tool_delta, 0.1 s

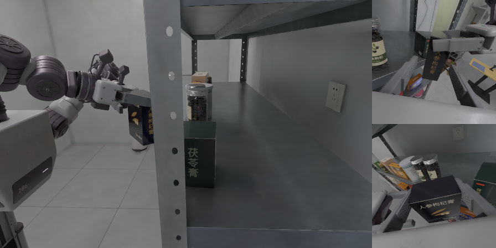R -115 130 594, 76 33 56, 57 5 -82, 93. L -158 167 649, 56 19 -81, -82 -2 -57, 74. Camera 289, -1 33 95, 100 2 0

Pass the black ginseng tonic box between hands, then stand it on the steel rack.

R502501501500500500496 L500500500
